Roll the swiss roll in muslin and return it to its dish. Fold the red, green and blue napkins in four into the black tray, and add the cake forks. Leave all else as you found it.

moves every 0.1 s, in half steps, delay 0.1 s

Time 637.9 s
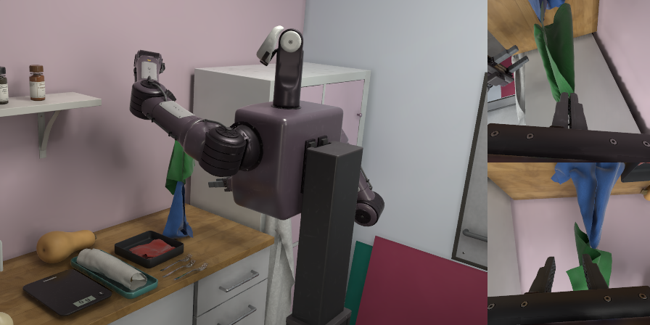C516 R478659712419527552446500416040e603650641 L442605716541574554445473579002e437567606

L498500494501506502500
hold
hold
hold
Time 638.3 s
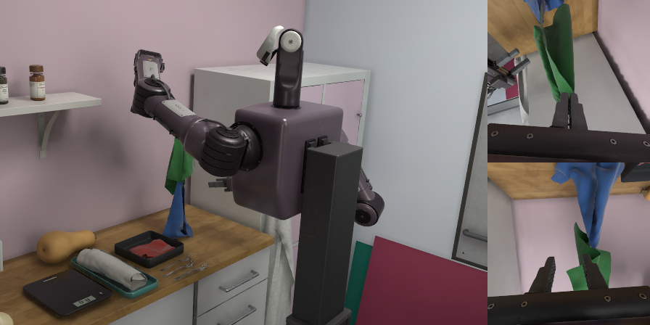C516 R478659712419527551446500416040e603650641 L442606716541574553447473580002e438566607

hold
hold
hold
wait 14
L504498492
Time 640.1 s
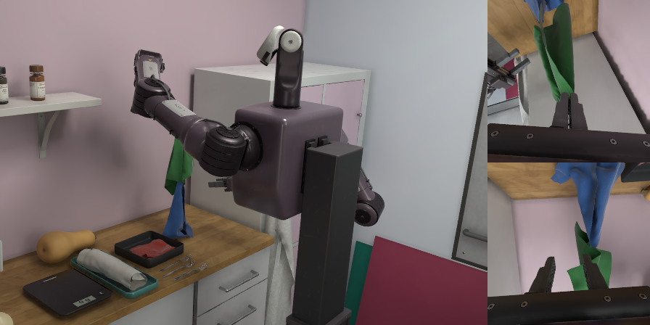C516 R478659712419527551446500416040e603650641 L442606716541574553447473580002e438566607

hold
hold
L501500494
L501500494
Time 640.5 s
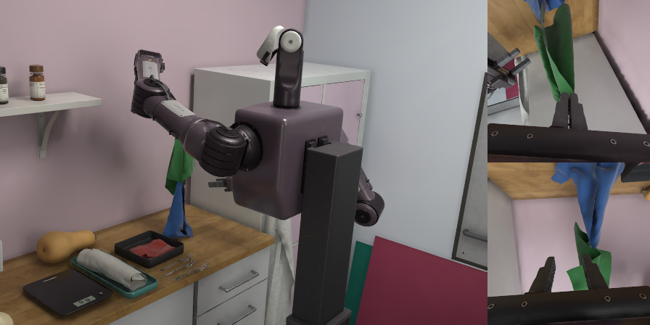C516 R478659712419527551446500416040e603650641 L442606715541574553447473580002e437566607

hold
hold
hold
hold
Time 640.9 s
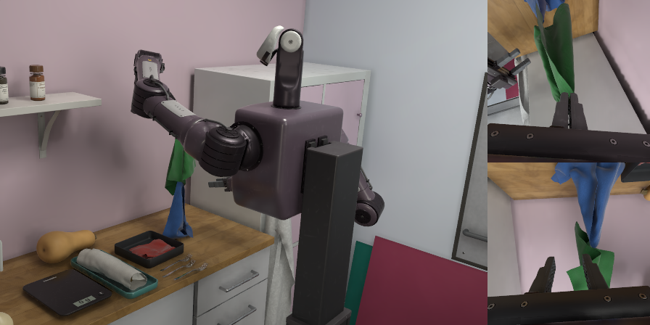C516 R478659712419527551446500416040e603650641 L442606715541574553447473580002e437567607

hold
hold
hold
hold
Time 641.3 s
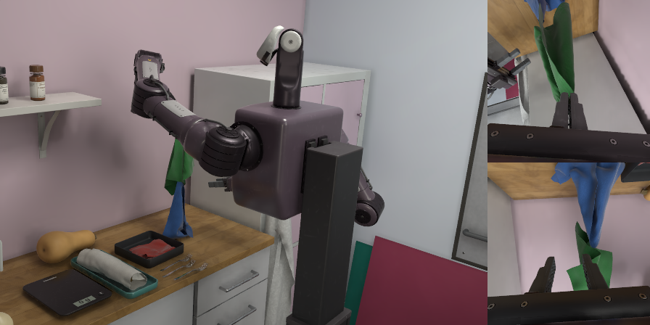C516 R478659712419527551446500416040e603650641 L442606715541574553447473580002e437567607

hold
hold
hold
hold
hold
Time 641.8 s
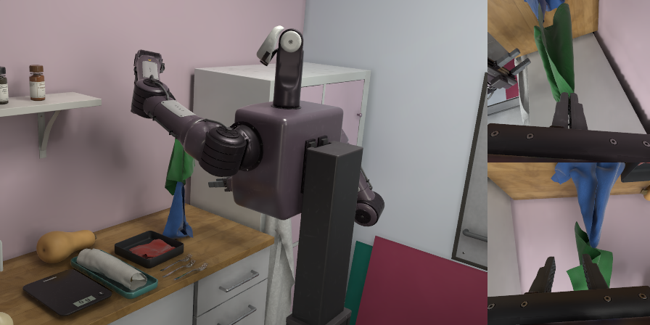C516 R478659712419527551446500416040e603650641 L442606715541574553447473580002e437567607

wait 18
R500496497 L501496494
R500484497e501488512 L501484494e506482505
R500468497e501470512 L501468494e505466504
R502454496e497460507 L503454493e506456505
